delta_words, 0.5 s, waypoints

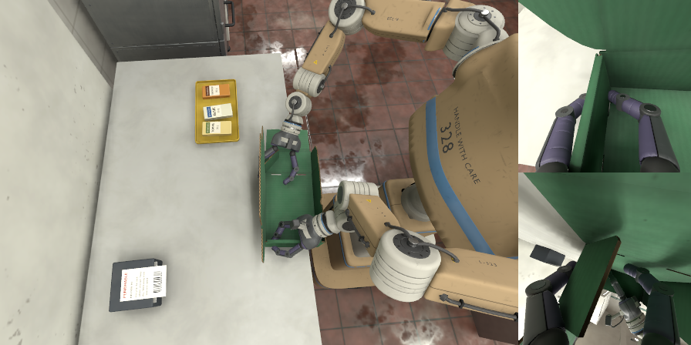R 56 841 325, -29 53 -80, 94 30 -14, 68, tips 0 -48 146, 0 37 145. L 52 842 118, -73 64 -22, -16 15 98, 4, tips 0 12 143, 0 -8 145. Base. Camera 867, 1 93 38, 100 -1 0

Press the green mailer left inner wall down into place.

R right 4 up 16 away 20 cw 1 tipright 7 open 29t500490500i500520501 L down 7 away 2 tipleft 1 close 4t500477487i500537474
